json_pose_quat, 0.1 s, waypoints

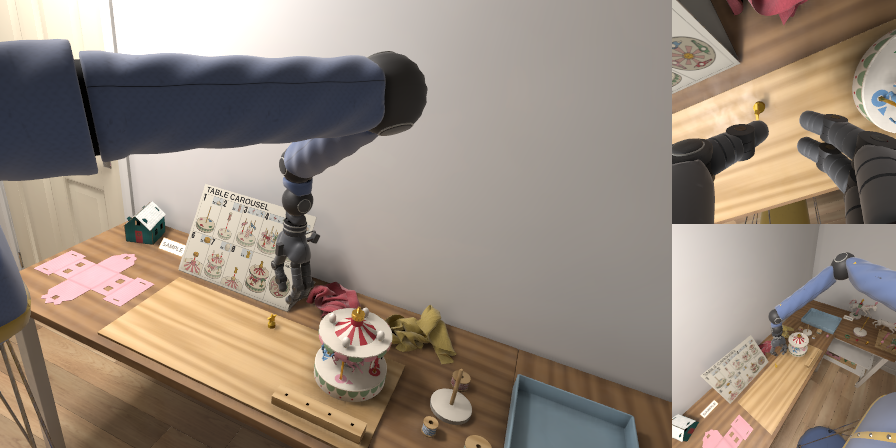R 759 -99 917, -4 0 -100, -18 -98 0, 31, tips 0 -28 176, 15 25 178, -15 26 178. Base. Camera 17 -803 1645, 71 54 -45, 65 -76 10
{"arm": {"position": [0.759, -0.099, 0.917], "rotation": [0.000, -0.996, 0.088, 0.019], "gripper": 0.031, "thumb": [0.000, -0.028, 0.176], "index": [0.015, 0.025, 0.178], "middle": [-0.015, 0.026, 0.178]}, "base": [0.000, 0.000, 0.000]}

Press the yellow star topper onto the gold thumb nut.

{"arm": {"position": [0.753, -0.052, 0.863], "rotation": [-0.001, -0.998, 0.061, 0.008], "thumb": [0.000, -0.028, 0.177]}, "base": [0.000, 0.000, 0.001]}
